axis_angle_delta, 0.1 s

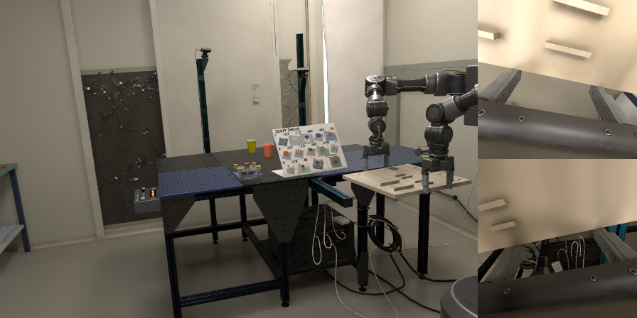R 509 -319 110, -1 -2 -100, 100 -4 0, 102. L 527 51 110, -1 2 -100, -100 4 1, 102. Base. Camera 1715 1126 574, -33 -92 -20, -93 35 -7

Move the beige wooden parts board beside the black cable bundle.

right position: 0.1 1.9 0.6; rotation: 0.95 -0.20 0.23 3.1; gripper: 10.2
left position: -0.2 -2.1 0.6; rotation: -0.98 -0.13 0.16 3.3; gripper: 10.2
base: -0.1 0.0 -7.0
